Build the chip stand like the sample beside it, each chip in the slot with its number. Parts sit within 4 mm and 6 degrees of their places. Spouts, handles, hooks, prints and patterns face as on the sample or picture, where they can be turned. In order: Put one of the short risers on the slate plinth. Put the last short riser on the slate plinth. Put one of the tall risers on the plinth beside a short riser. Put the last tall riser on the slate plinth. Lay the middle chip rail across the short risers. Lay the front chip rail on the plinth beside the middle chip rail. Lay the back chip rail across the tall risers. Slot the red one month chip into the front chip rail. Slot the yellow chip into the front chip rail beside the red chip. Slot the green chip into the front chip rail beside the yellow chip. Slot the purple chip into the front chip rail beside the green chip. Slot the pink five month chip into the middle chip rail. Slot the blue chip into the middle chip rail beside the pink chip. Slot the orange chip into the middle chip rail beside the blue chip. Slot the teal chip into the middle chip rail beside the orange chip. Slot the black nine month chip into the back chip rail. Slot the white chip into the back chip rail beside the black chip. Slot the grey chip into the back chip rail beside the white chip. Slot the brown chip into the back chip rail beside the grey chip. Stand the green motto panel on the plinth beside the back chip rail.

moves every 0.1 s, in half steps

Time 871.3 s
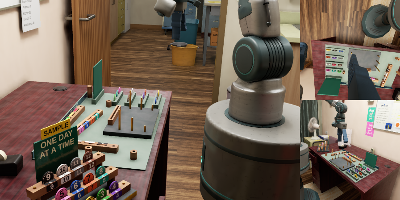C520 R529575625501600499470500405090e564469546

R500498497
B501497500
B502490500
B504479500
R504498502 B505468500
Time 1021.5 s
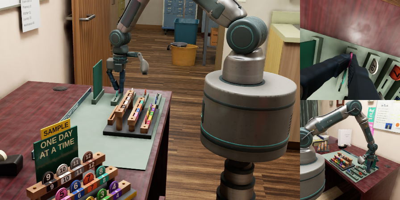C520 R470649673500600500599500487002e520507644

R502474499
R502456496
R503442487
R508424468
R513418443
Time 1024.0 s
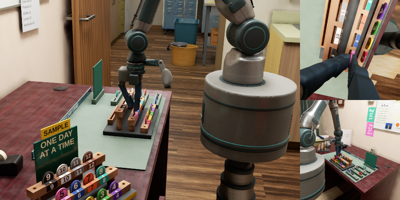C520 R491633580500600500599500487002e531482587

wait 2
R503498500
hold
R503498503
hold
R503498503
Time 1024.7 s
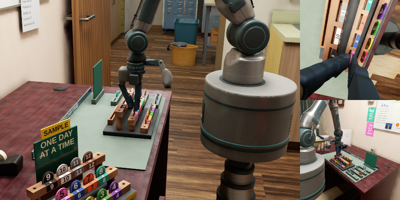C520 R491633580500600500599500487002e531482588

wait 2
R501500502
R500504500
R500508500
R500508500
R501508502
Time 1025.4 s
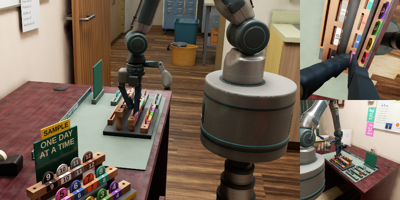C520 R491634580500600500599500487002e530483587

R501510502
R503510503500500500507
R503508500
R503506500
hold
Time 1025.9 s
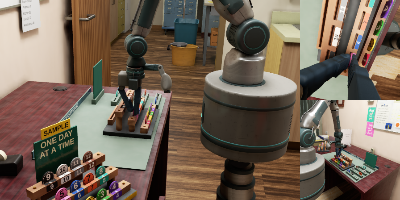C520 R491637580500600500599500487002e528485587

hold
hold
hold
hold
hold
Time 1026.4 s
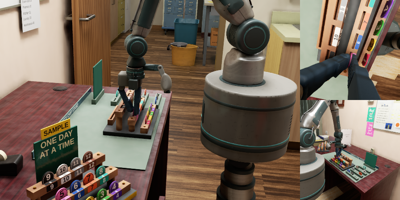C520 R491637580500600500599500487002e528485587

R504500502500500500510
hold
hold
R503496500
hold
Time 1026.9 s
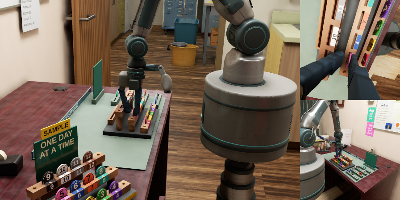C520 R491637580500600500599500487015e528485587

R503496500500500500493
hold
hold
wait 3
R501486502
R501470502
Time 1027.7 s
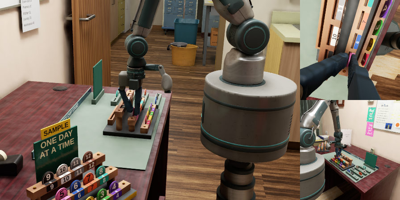C520 R491637580501600501599499487007e528484587

R503442503
R506418508
R512404521
R516408539500500500506
R523434564
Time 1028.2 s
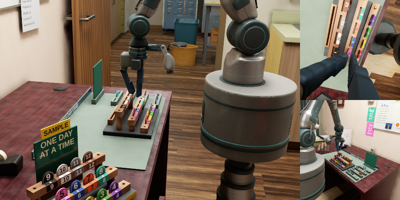C520 R493618584500600500599500487007e544473592

R530466584
R536498597
R535520600
R535536600
R536546597
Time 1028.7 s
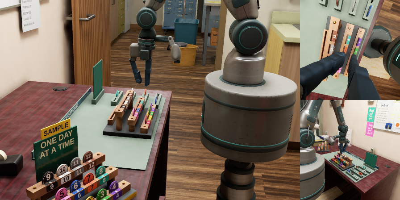C520 R501617607500600499599500487013e549470603

R536550595
R536554595
R535554593
R533556592
R531552586
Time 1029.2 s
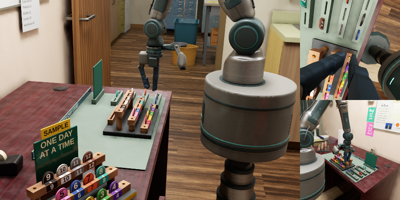C520 R509630630500600499599499487013e541477619

R529548577
R523536556
R516526536
R507512515
R504504505
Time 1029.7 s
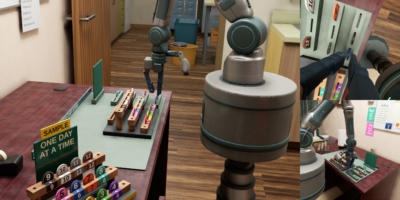C520 R513639643500600499599500487013e537483630

hold
hold
R500506497
R499516498
R499532498
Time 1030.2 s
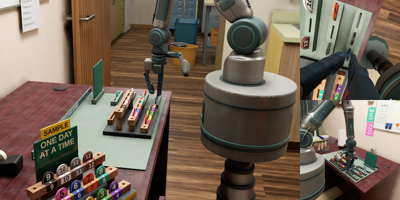C520 R513641643501600500599499487013e535484631

R498540501
R500536500
R499522498
R500508497
hold
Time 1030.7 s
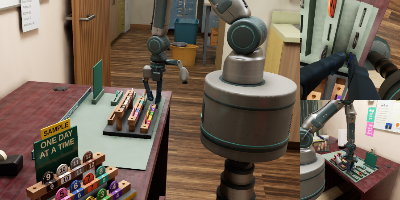C520 R513648643501600500599499487013e530490634

R502498499
R502498499500500500487
hold
R500498500
hold
hold
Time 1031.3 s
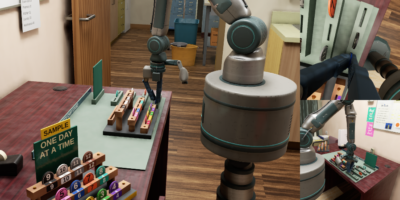C520 R513648643501600500599499487002e529490634

R502498499
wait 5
R500498497
hold
hold
hold
R502488499
R502474499
